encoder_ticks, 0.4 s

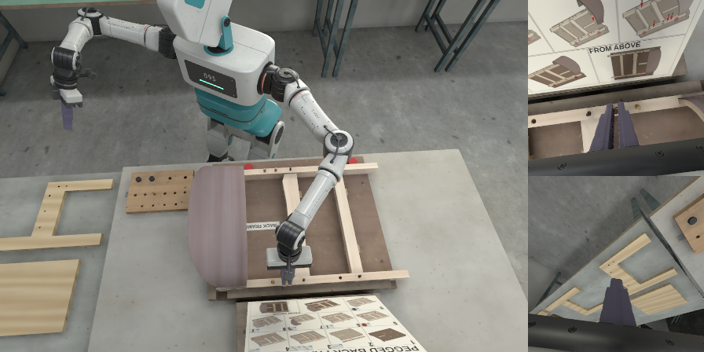R joints 121 77 -103 114 -101 87 -124, 493 -419 1055, 47 -17 -87, 34 94 0, 0. L joints 97 60 -103 67 -94 72 40, 586 522 906, 25 14 -96, 51 -86 0, 8. Torso joints 339. Base. Camera 761 532 1911, -42 -22 -88, -46 89 0
3426,2919,879,3342,894,3032,637,0,3152,2726,871,2808,977,2862,2499,8,339,0,0,2048

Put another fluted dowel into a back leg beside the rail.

3425,2916,878,3341,894,3032,638,0,3137,2728,870,2808,975,2843,2500,0,339,0,0,2048
